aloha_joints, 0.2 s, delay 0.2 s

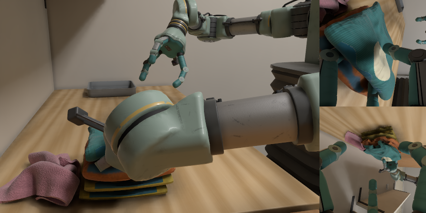R joints 81 59 -73 121 98 -64 -40, 524 -162 180, 46 55 -70, -57 79 25, 99, tips 0 -58 146, 50 29 146, -50 29 147. L joints 74 34 -84 53 -52 79 -113, 630 123 91, 4 -92 -39, 5 -39 92, 42, tips 0 29 147, 25 -15 147, -25 -15 146. Torso joints 261. Base. Camera 662 632 289, -17 -95 -24, -98 18 0
[1.294, 0.599, -1.468, 0.918, -0.902, 1.371, -1.966, 0.29, 0.000, 0.029, 0.147, 0.025, -0.015, 0.147, -0.025, -0.015, 0.146, 1.405, 1.034, -1.280, 2.104, 1.711, -1.115, -0.698, 0.70, 0.000, -0.058, 0.146, 0.050, 0.029, 0.146, -0.050, 0.029, 0.147, 0.261, 0.000, 0.000, 0.000]

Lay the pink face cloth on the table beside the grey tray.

[1.295, 0.607, -1.469, 0.905, -0.905, 1.394, -1.984, 0.29, 0.000, 0.029, 0.147, 0.025, -0.015, 0.147, -0.026, -0.014, 0.147, 1.405, 1.034, -1.280, 2.104, 1.711, -1.116, -0.698, 0.70, 0.000, -0.058, 0.146, 0.050, 0.028, 0.146, -0.050, 0.029, 0.146, 0.261, 0.000, 0.000, 0.000]
